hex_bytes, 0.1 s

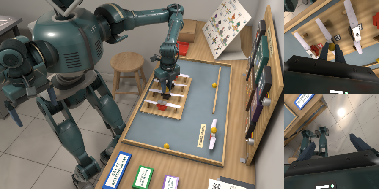R -342 530 554, 0 100 0, -66 0 -75, 110. L 93 740 910, -1 100 0, 85 1 53, 20. Base. Camera 1589, -2 65 76, 100 3 0

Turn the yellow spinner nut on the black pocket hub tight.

800800800800800800000800800800800800800ADA800800800
